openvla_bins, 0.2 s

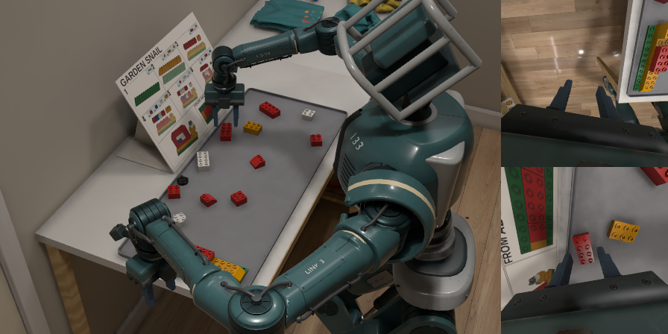R -72 -132 1897, 1 76 65, 100 1 -3, 46. L -183 253 1312, 0 76 65, 66 -48 57, 46. Base. Camera 1188, -1 -76 -65

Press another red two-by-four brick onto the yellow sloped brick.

128 136 135 128 129 129 108 128 128 128 128 128 128 106 128 128 128
